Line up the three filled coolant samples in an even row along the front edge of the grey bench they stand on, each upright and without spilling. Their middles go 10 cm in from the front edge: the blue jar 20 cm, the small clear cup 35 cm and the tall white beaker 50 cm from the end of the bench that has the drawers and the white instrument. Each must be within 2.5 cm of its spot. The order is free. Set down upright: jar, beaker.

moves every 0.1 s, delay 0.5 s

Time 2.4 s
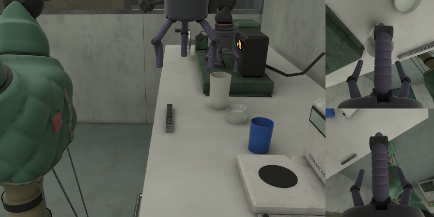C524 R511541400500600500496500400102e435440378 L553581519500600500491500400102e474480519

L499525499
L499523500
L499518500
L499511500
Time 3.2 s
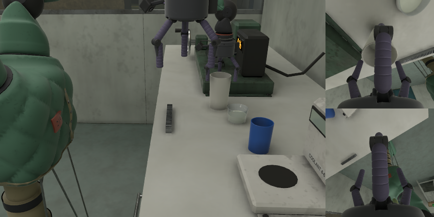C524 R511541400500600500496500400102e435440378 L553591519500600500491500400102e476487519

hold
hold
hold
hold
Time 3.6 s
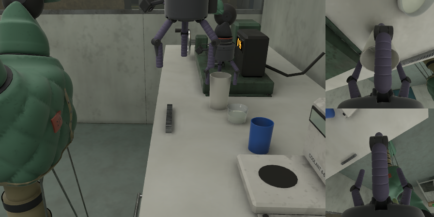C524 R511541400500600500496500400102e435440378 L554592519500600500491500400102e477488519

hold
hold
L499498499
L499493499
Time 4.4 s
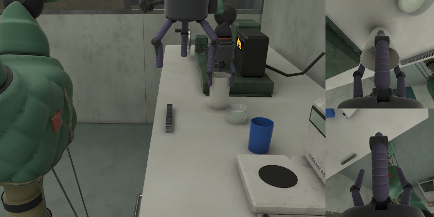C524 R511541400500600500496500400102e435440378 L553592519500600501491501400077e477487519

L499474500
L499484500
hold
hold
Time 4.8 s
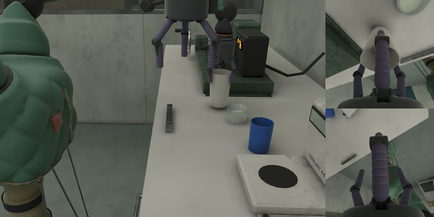C524 R511541400500600500496500400102e435440378 L554586519500600501491501400077e475483518

hold
L496497495
L492497489
L485496477
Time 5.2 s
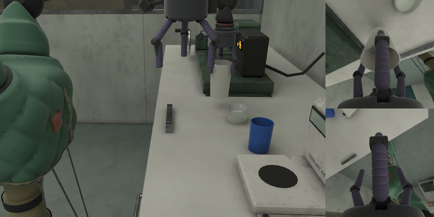C524 R511541400500600500496500400102e435440378 L554580519500600501491501400077e474480518

L478496466500499500500
L472495455
L467496447
L464495443499499500500
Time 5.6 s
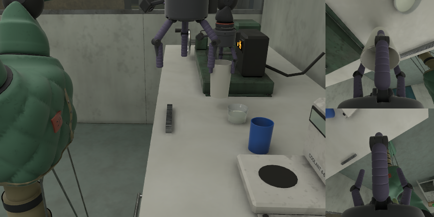C524 R511541400500600500496500400102e435440378 L553580517500600501491501400077e474479518

L463496442
L463495442499498501500
L464496442
L464496442
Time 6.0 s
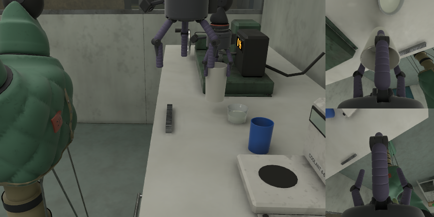C524 R511541400500600500496500400102e435440378 L545579504500600501492501400077e470471514

L464497442500499500500
L464500443499498500500
L465505446
L471515455
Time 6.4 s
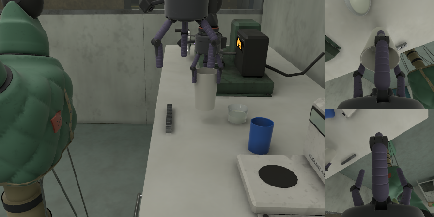C524 R511541400500600500496500400102e435440378 L532579483500600500494500400077e466464506

L478525466
L486528480
L493526491
L497518498
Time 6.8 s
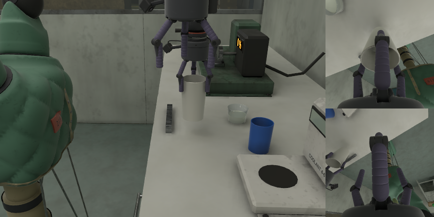C524 R511541400500600500496500400102e435440378 L520579463500600500496500400077e463460496

L498513501
L499506501
hold
hold
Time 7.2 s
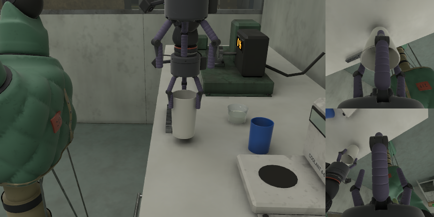C524 R511541400500600500496500400102e435441378 L515589454500600500496500400077e466464490

hold
L500500501500500500525
hold
hold
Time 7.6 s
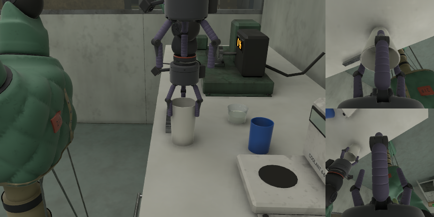C524 R511541400500600500496500400102e435440378 L515592454500600500496500400077e467466490

hold
L499499501
hold
hold
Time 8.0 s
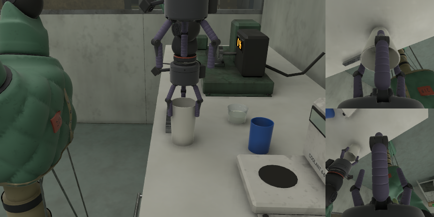C524 R511541400500600500496500400102e435441378 L515592454499600500496500400077e468467490

hold
R501500502 L499494500
R506504506500499499500 L499486500
R515512513499497497500 L499473505
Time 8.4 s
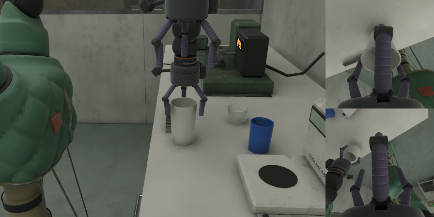C524 R511541400500600500496500400102e435441378 L515593454500600500496500400102e468467490

R525521520498495496500 L500459513
R533528527497494494500 L500457528
R538532531497493494500 L501465544
R541533533498492493500 L501479551
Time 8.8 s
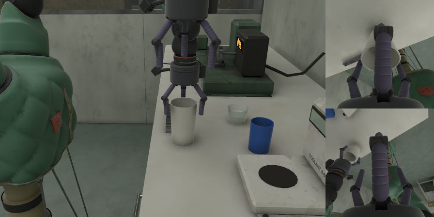C524 R512542400500600500496500400102e436441378 L515591454500600500496500400102e467466490

R542534533498492493500 L501489544500499500500
R542535533498492492500 L500496529
R542535532497493492500 L499498514
R541535531497493492500
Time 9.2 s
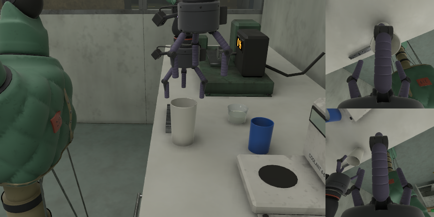C524 R522551408505600497503497400102e446447384 L515578461500600500496500400102e461457497

R542534531497492492500
R542534532498492492500
R542534532498492492500
R541533532498492493500
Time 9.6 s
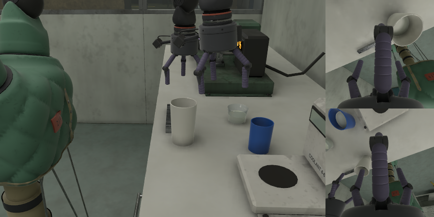C524 R537563420513599495512494401102e459458393 L516576474500600499496499400102e458455504

R540532531498493493500
R534527526498494493500
R525521519499495494500
R516511511
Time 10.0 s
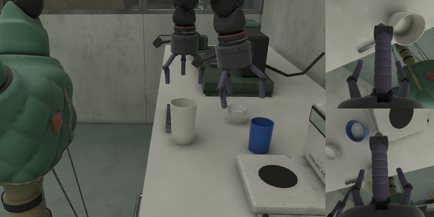C524 R552576431521598494520490403102e469472403 L516576474500600500497500400102e458455504

R507504505500498497500
L498499499
hold
hold
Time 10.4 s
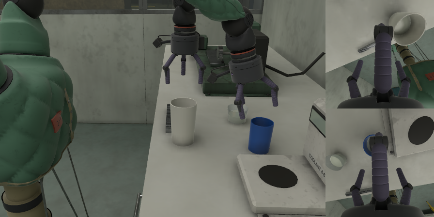C524 R564587440528596493527486405102e476488412 L516576474500600500497500400102e458455504

hold
hold
R498497499
R498496499
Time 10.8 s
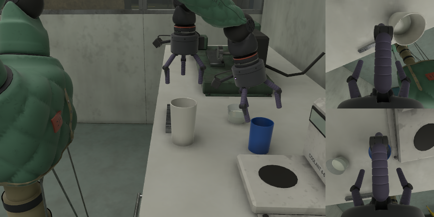C524 R566588442530595494528485405102e476490413 L516576474500600500497500400102e458455504

hold
hold
hold
R500504498
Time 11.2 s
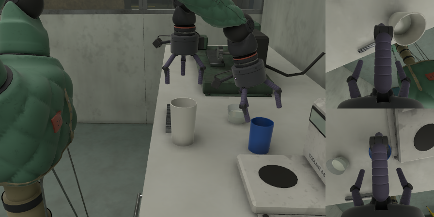C524 R566588442530595494528485405102e476490413 L516576474500600500497500400102e458455504

R502510498
R505518497
R507523497
R508526497499500500500
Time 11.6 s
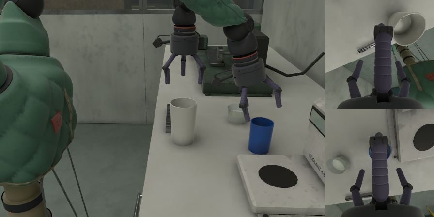C524 R566588442530595494528485405102e476489413 L516576474500600500497500400102e458455504

R507525497
R505520498500500500500
R503514498
R502507498
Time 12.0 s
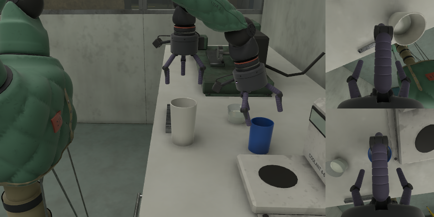C524 R568593441530595494528485405102e478495414 L516576474500600500497500400102e458455504

hold
hold
R498498499500500500460
R498498500500500500460
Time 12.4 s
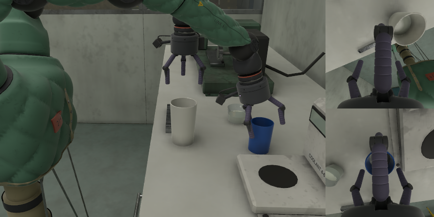C524 R571601441530595493528485405102e479504415 L516576474500600500497500400102e458455504

R498498500500500500460
hold
R498498499500500500460
R498498499500500500476
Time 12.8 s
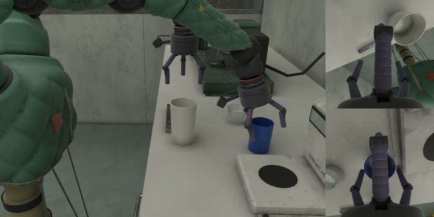C524 R571602441530595493528485405102e480505415 L516576474500600500497500400102e458455504

hold
hold
R499498499
R499494499
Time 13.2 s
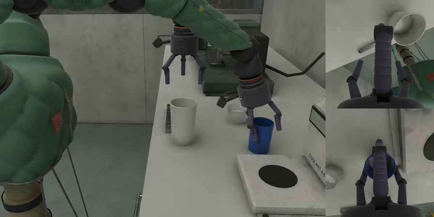C524 R571602441530595493528485405067e480505415 L516576474500600500497500400102e458455504

R499487499
R499475499
R498465499500500499500
R498466499
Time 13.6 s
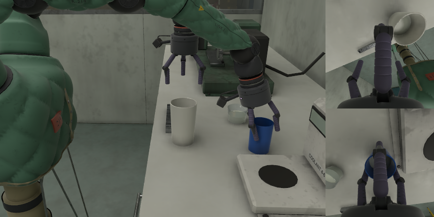C524 R571602441529595494528485405067e480505415 L516576474500600500497500400102e458455504

R498474500
R499485500
hold
hold
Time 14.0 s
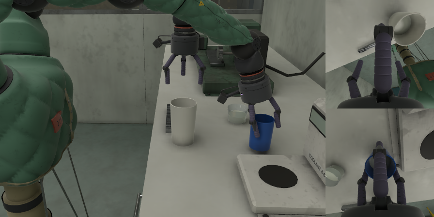C524 R571596440530595493528485405067e479500415 L516576474500600500497500400102e458455504

hold
hold
R494496495
R490495490
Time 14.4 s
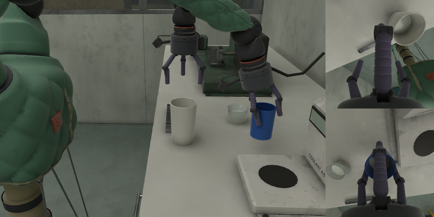C524 R571590441530595493528484405067e478496414 L516576474500600500497500400102e458455504

R481493480
R472490472
R462488463
R456487456
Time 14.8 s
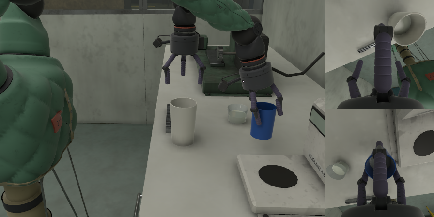C524 R571590441530595493528484405067e478495414 L516576474500600500497500400102e458455504

R453488452
R452489451
R452491451
R452493452
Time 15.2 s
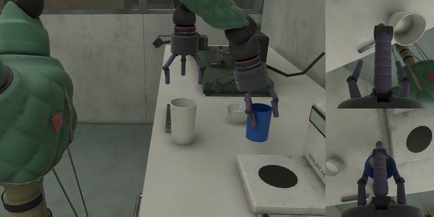C524 R563588432531595493528484405067e474484406 L516576474500600500497500400102e458455504

R452495452 L499498500
R452498451
R452502451
R452506452
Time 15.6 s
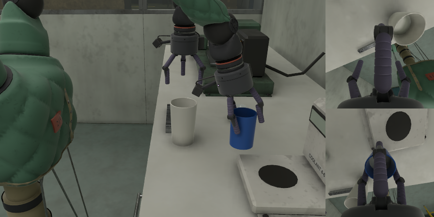C524 R547584415531595494528484405067e465470392 L516576474500600500497500400102e458455504

R453512453
R456518456e481501472
R464527465e491510477
R473532475
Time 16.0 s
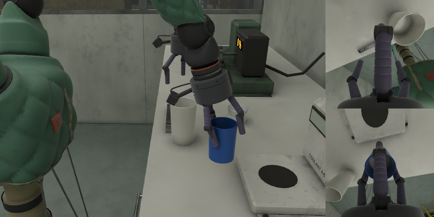C524 R531584398531595494528485405067e455462380 L516576474500600500497500400102e458455504

R484531486
R493525494
R497517499
R498512501
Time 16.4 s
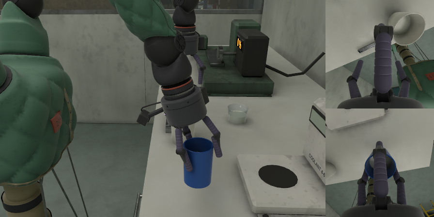C524 R516590383531595494528485405067e447462370 L515576474500600500497500400102e458455504

R498506501
hold
hold
hold
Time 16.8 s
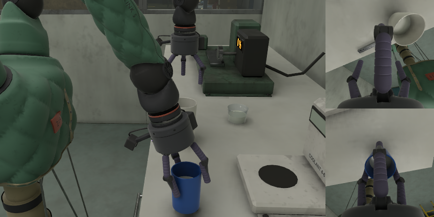C524 R512600379530595493528485405067e448469367 L516576474500600500497500400102e458455504

R499500500500500500535
hold
hold
hold
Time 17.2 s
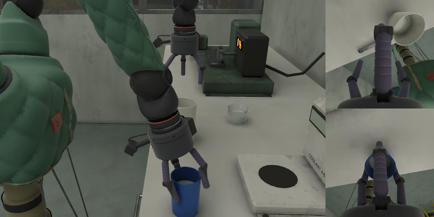C524 R512602379530595493528485405067e449470367 L516576474500600500497500400102e458455504

hold
hold
hold
hold
